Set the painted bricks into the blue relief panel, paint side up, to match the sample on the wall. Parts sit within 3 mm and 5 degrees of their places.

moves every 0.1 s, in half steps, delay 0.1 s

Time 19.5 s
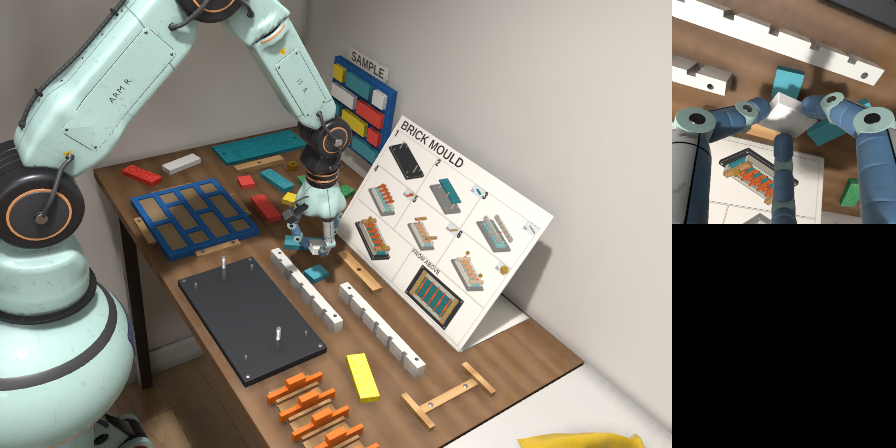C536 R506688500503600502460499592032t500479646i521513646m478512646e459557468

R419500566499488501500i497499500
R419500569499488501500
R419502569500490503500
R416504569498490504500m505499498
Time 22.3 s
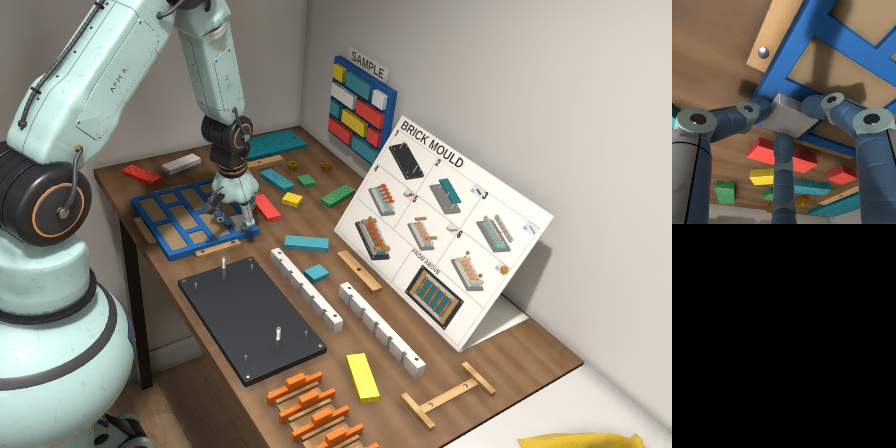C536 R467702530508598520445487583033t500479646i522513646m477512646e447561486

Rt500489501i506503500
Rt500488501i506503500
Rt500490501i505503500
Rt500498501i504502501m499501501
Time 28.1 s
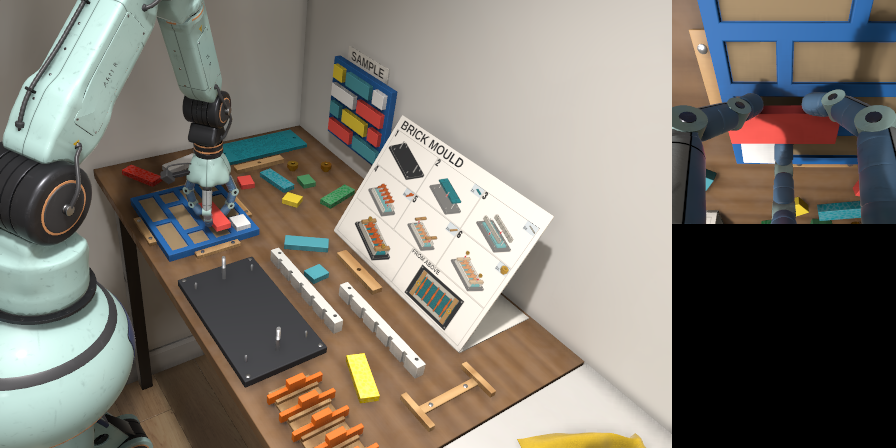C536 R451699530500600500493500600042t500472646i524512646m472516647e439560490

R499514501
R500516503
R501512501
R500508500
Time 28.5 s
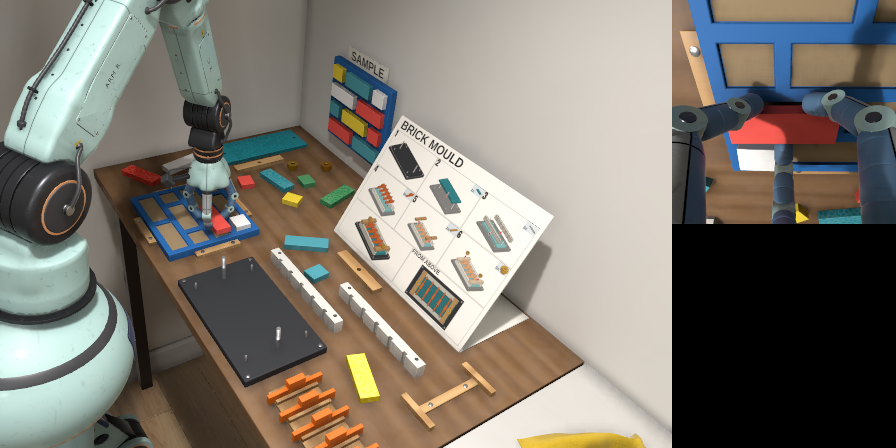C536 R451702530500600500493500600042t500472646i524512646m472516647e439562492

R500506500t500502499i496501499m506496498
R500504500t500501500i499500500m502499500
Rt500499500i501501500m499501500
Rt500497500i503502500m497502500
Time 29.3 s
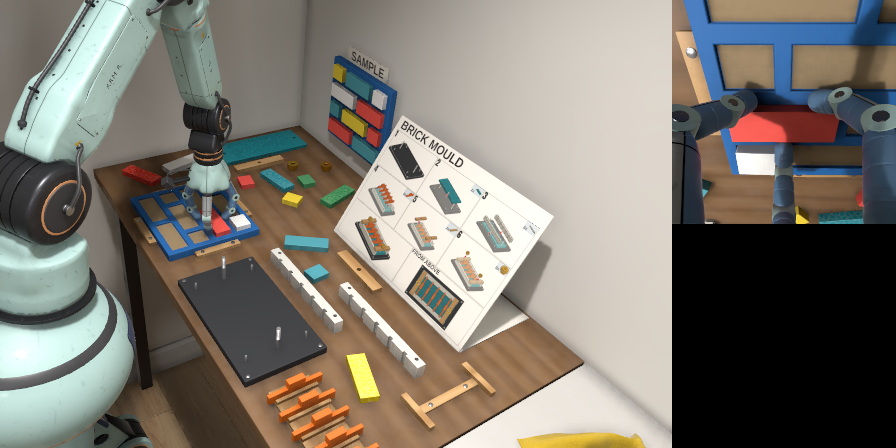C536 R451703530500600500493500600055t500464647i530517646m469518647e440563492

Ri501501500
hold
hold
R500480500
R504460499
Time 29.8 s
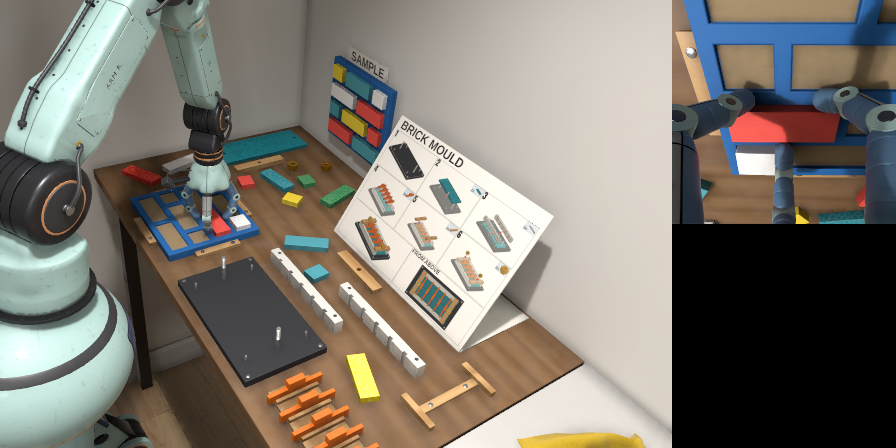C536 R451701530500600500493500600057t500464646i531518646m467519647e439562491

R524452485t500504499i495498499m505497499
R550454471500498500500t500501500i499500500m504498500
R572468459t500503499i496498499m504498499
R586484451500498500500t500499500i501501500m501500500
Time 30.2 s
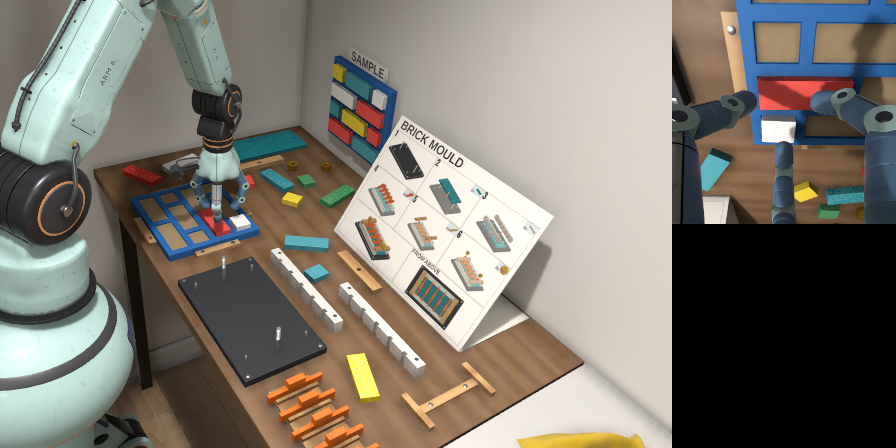C536 R461692525500600500492500600052t500466646i529517646m470517646e442555482

R592494451500496500500
R593498450i502501501
R592500448499498499500t500499501
R590500450499498499500
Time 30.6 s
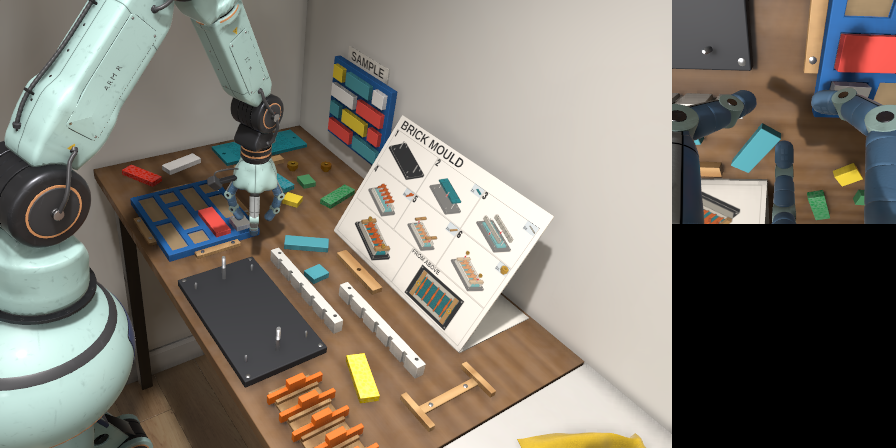C536 R481691513500600501490499600053t500466646i530517647m470517646e451556476

R590502450499496499500
R592504448
R585508452499498499500
R579514458499498499500
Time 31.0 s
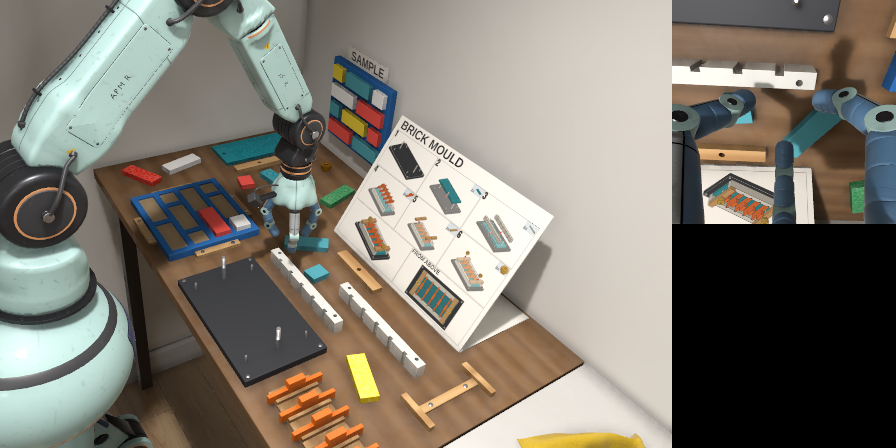C536 R501692503500600500488500599054t500465647i530517647m470517646e460559470

R559522469
R537524478
R517516489
R504506499500498500500
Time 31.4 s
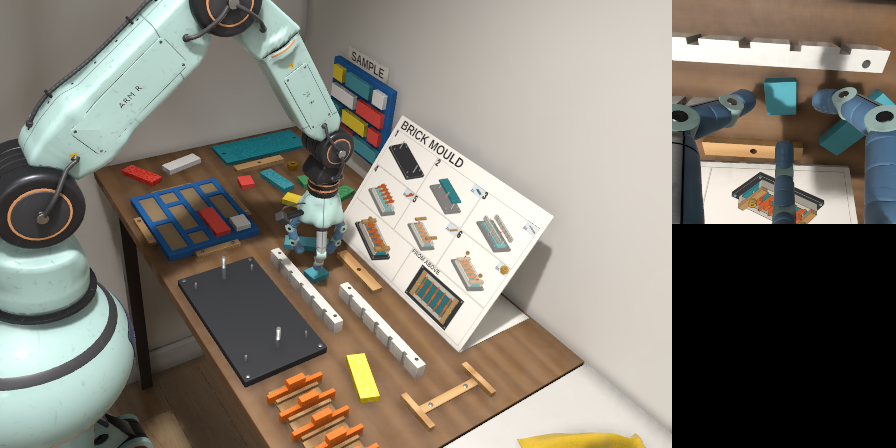C536 R510696498500600500487500599054t500465647i530517647m470517646e467564469

hold
hold
R501524501500498497500
R503548500501494499500
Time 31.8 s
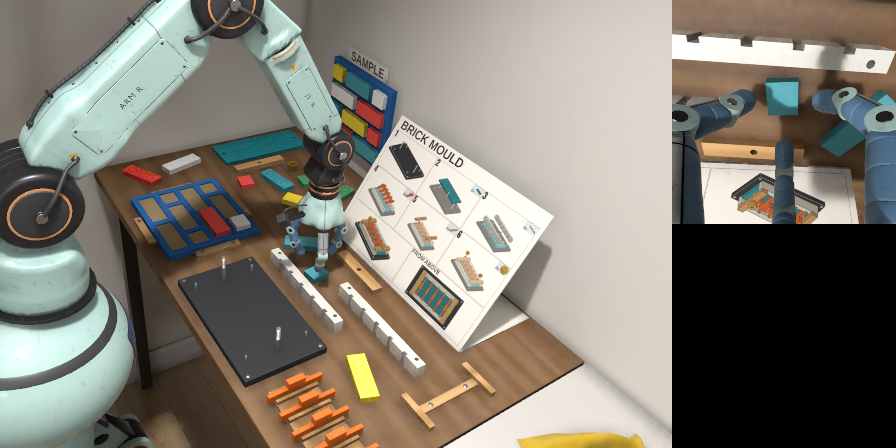C536 R510698498500600500486500599054t500465647i530517647m470517646e468565470

R501550501500494500500
R500538500
R500520500
R500506500
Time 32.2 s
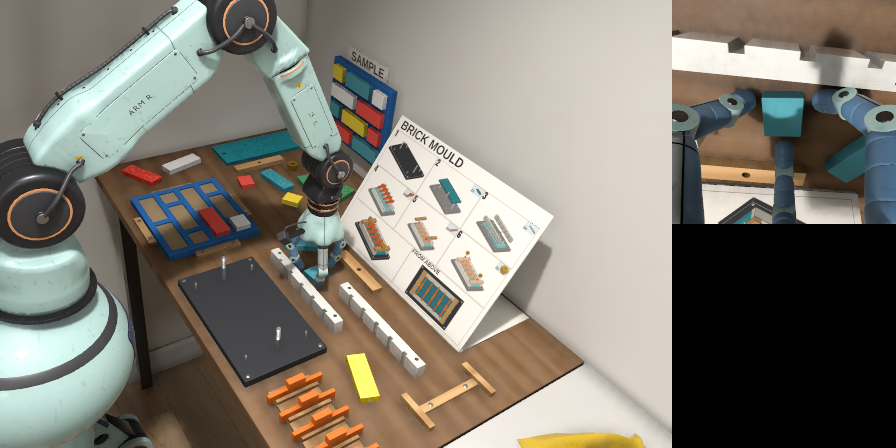C536 R511707498500600500483500599054t500465647i530517647m470517646e471571472

hold
Rt500506500i495497500m504497501
R500500500t500513500i489494500m510494501
Ri490494500m510494500
Rt500504498i495497498m505497498
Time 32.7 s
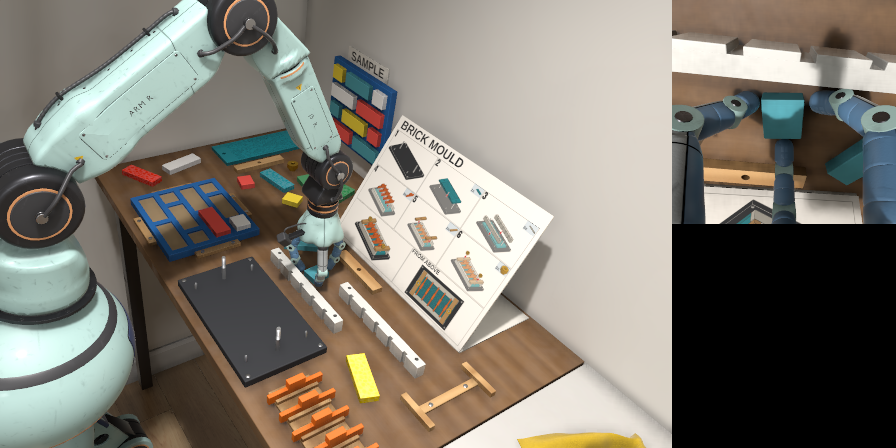C536 R511707498500600500483500599040t500473647i524514647m476514647e471571472

R500498500t500503498i495496497m505497497
R500480500
R499456501i496497499m503498499
R493436504i497497499m502498499
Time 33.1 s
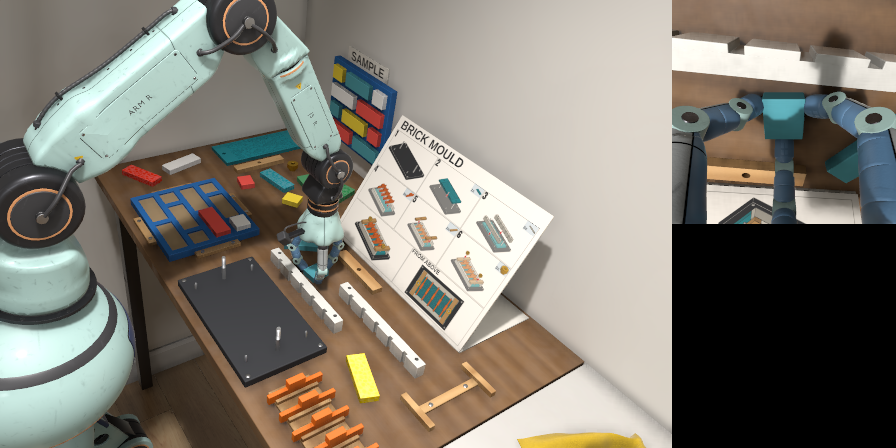C536 R511703498500600500483500599037t500473647i523513646m478513646e469568471

R483426511500498500500
R458442526500484500500
R437468541499470501500
R427484548499464501500
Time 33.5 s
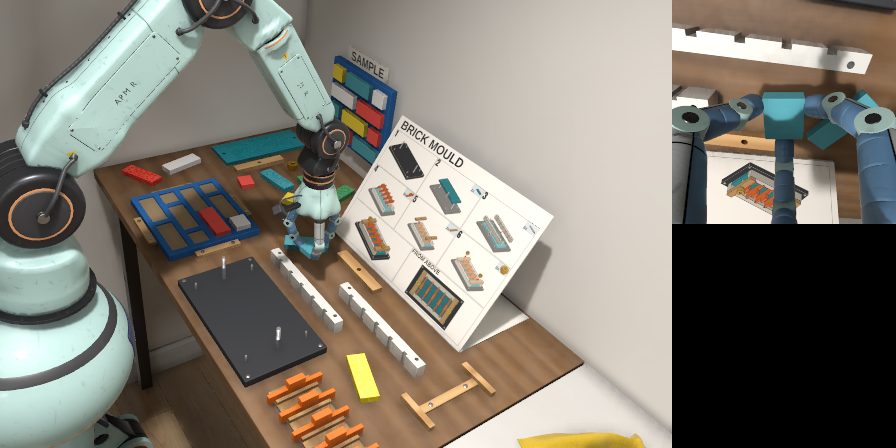C536 R504690502501600500475500597037t500473647i522513646m478513646e460559470

R423492549501462501500
R424496551501462501500
R425500549499462501500
R423502549499462501500
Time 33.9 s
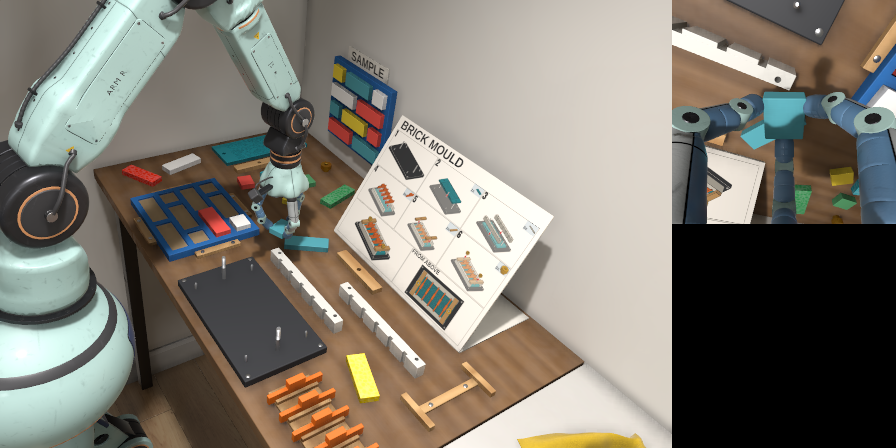C536 R487689513501600500449500586036t500474646i522513646m478513646e451556475

R423500549501464501500
R424500548501464501500
R425500549501462501500t500504499i498496499m501498500
R425500549501462501500
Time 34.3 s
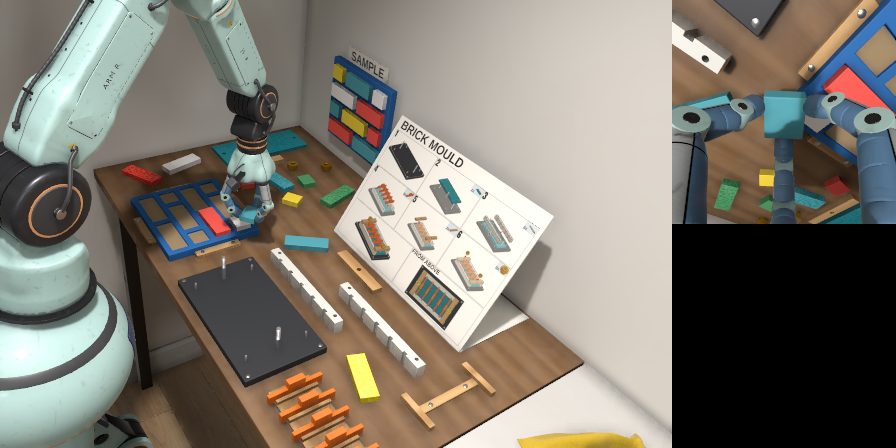C536 R470689523501600500427501568036t500474646i522513646m478513646e444555481

R424500551500462500500
R425500549500464500500
R424500548501464501500t500503499i498497499m500499500
R424500548500464503500
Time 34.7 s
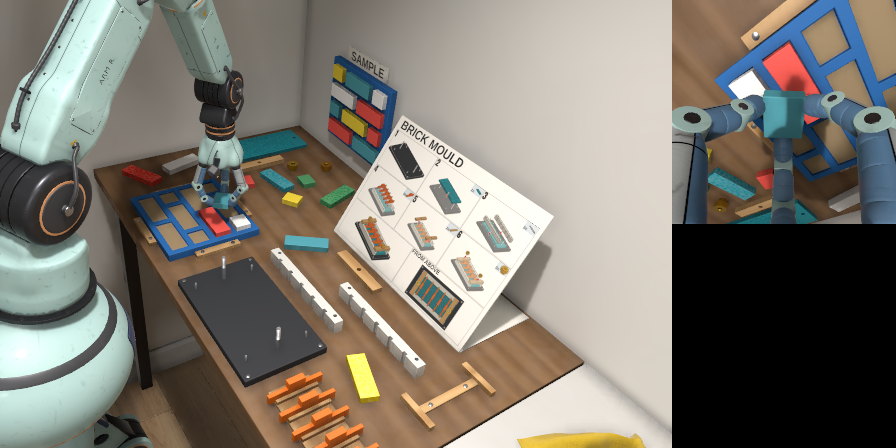C536 R453689535501600500410501544036t500474646i523513646m478512646e436556487

R424502548500464503500m501500500
R425506549501464501500t500503499
R427510548501464501500
R428520547500464500500
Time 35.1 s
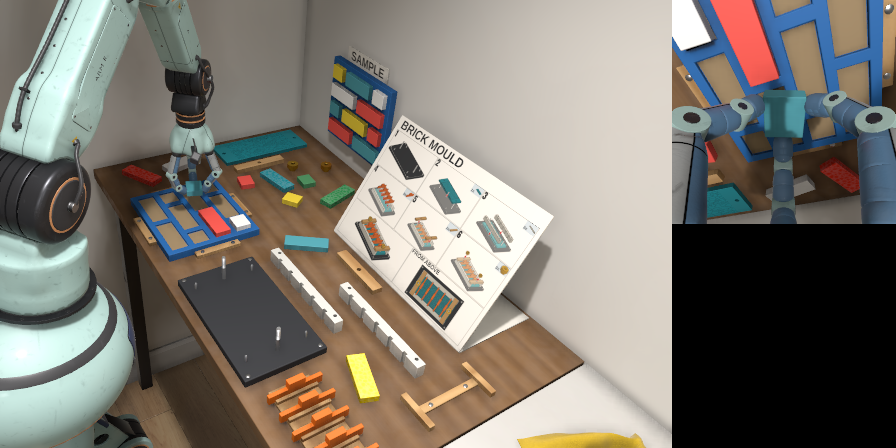C536 R436690545501600500402501517037t500474647i524514647m478512646e428559493

R435532542500466500500
R456540529501474501500
R477540514501484501500
R491524505
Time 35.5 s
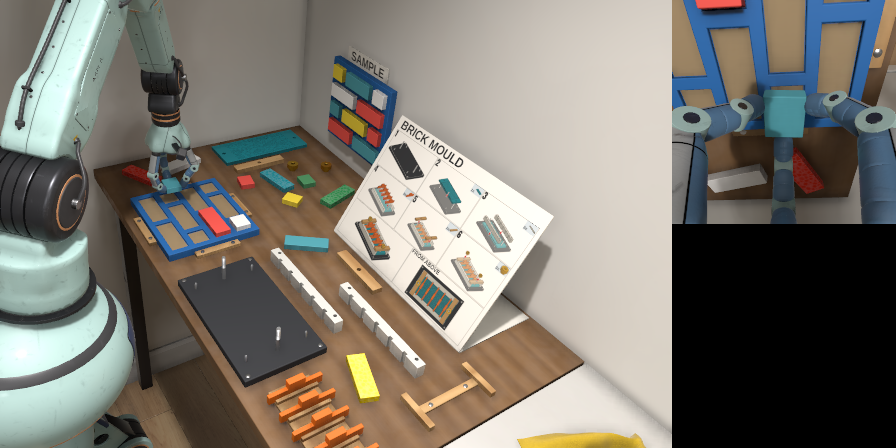C536 R424697553501600500400501495037t500474647i524514647m478512646e423566501

R497508500
hold
R500500500
hold
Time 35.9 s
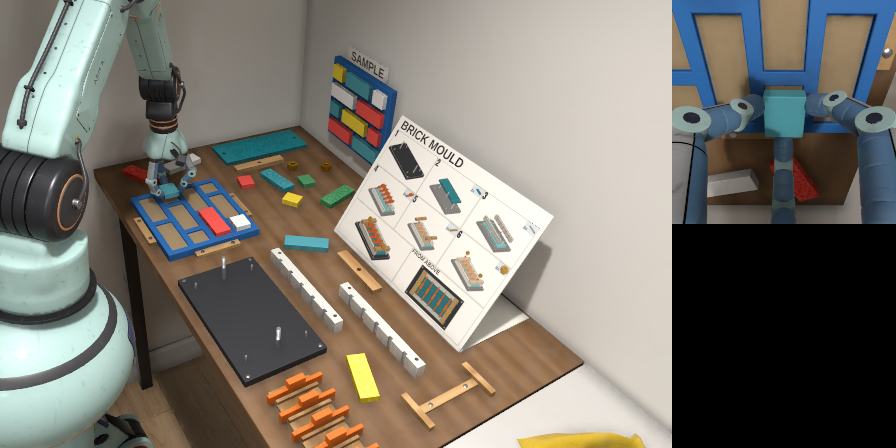C536 R423699553500600500400500493037t500474647i524514647m478512646e423566502

R499506501500498500500
R496514504
R497514503500498500500
R499512501
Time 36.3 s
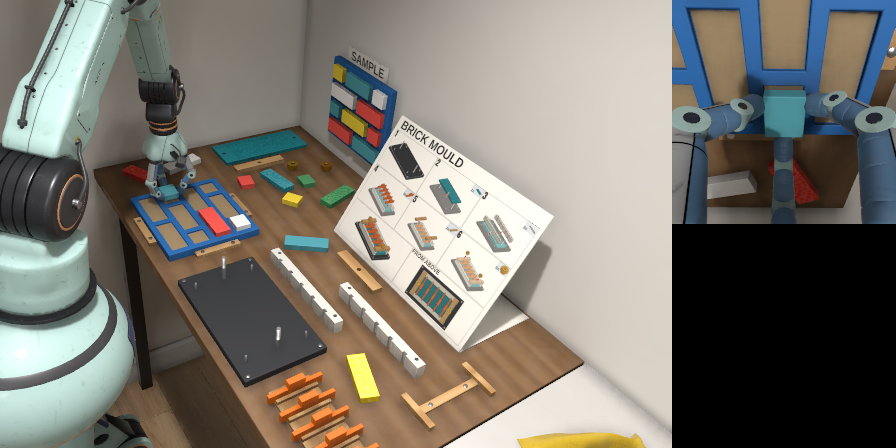C536 R422701554500600500400500492037t500474647i524514647m478512646e423568503

R500508500m500501500
R501506501t500502499i497497499
Rt500501500i499499500m500501500
R500502500t500499500i501501500m499500500
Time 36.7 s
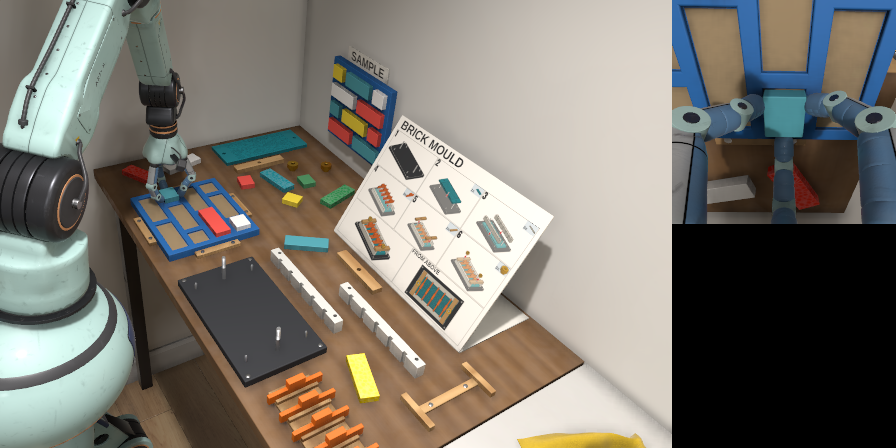C536 R423703554500600500400500492037t500473647i524514647m478513646e423569504

Rt500497500i503502500m497501500
Rt500495500i505502500m495502500
Rt500496500i504502500m496502500
hold
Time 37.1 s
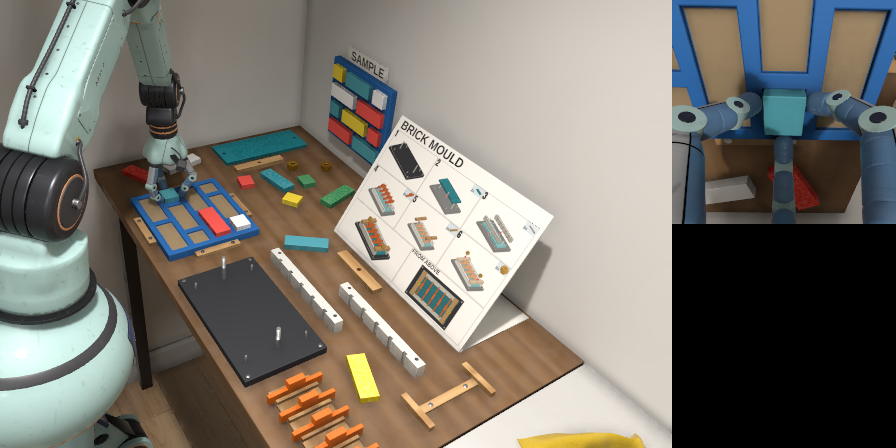C536 R422703554500600500400500492045t500469647i527515646m475514646e423569504

Ri502501500m498501500
Ri502501500m498501500
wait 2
R500482500
R503464503t500495500i505503500m494503501
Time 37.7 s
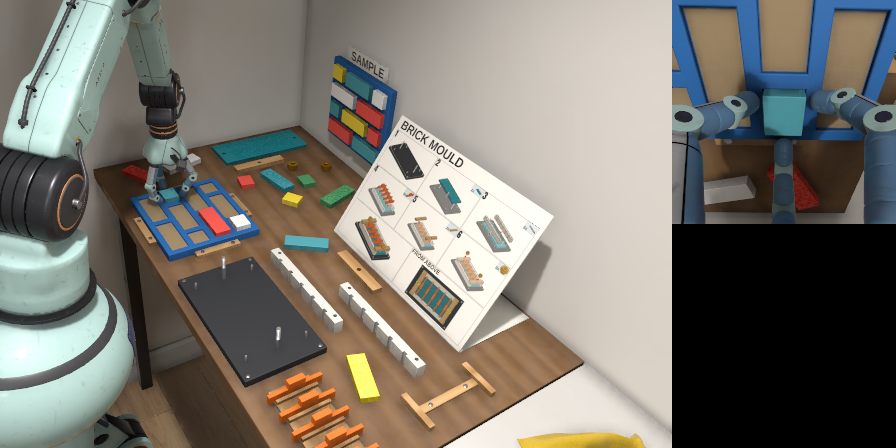C536 R422701554500600500400500492049t500468647i529517646m473515646e423568503

R515454510500506500500i503502500m495503501
R532456519500512500500
R549468531500522500500m499501500
R559484535500530500500t500499500
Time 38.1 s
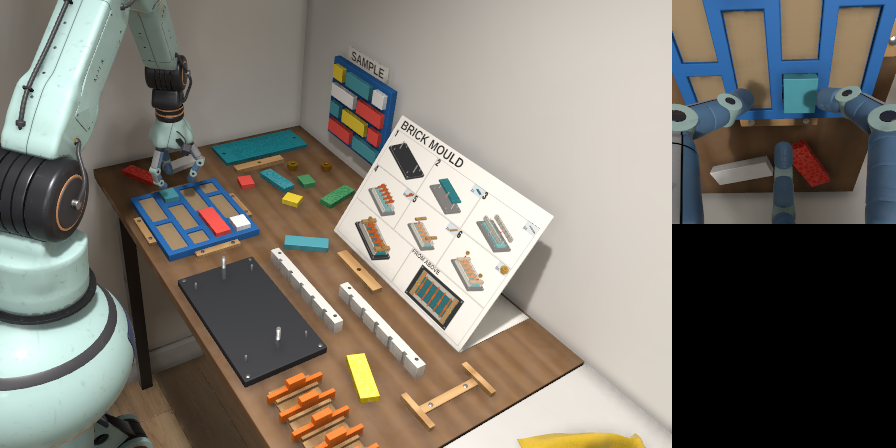C536 R429692558500600500400500501058t500464647i532519647m468518647e425565500

R561494538500532500500
R563498540500532500500
R563498540500534500500
R561500538500534500500
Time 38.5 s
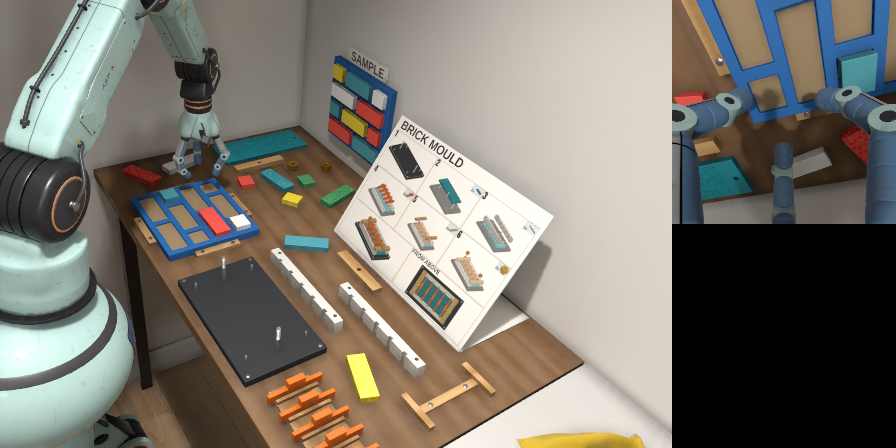C536 R443691566500600500403500526058t500463647i532519647m468518647e431571503

R561504538501534499500
R561506538501532499500
R561508538500532500500
R559512535500532500500
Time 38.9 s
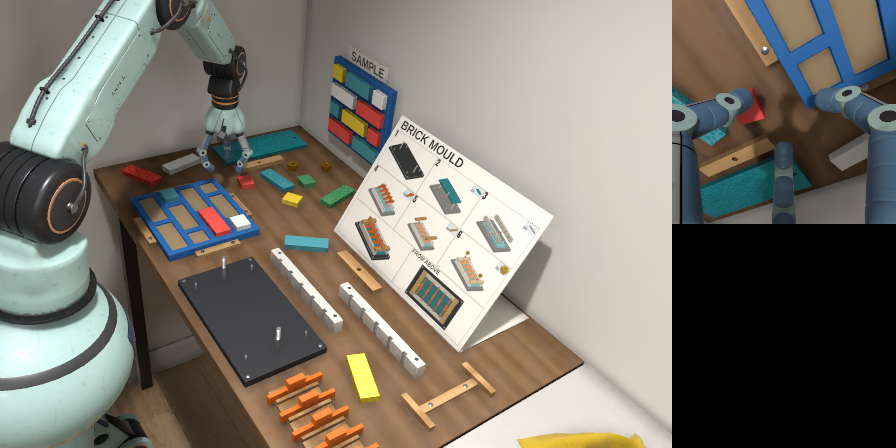C536 R456692575499600500413500550058t500463647i532519647m468518647e438580507

R543520528501524499500
R529524519501512499500
R514516509
R504506502501502499500
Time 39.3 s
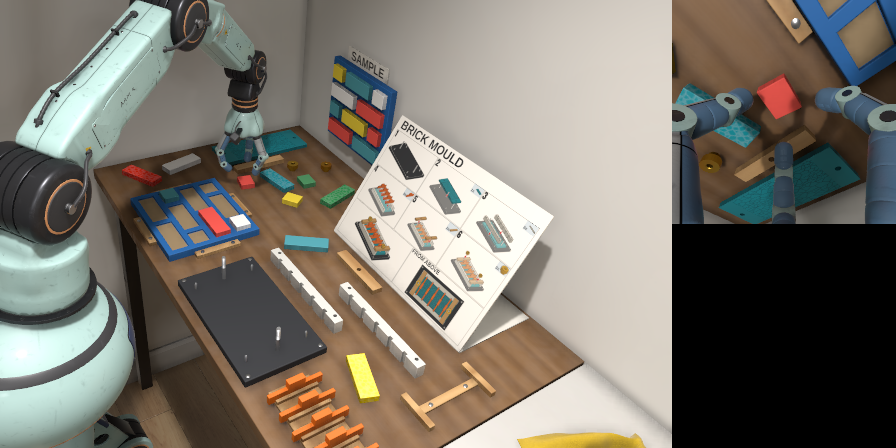C536 R463696580499600500420500559058t500463647i532519647m468518647e441587510

hold
hold
R501522501
R501544501
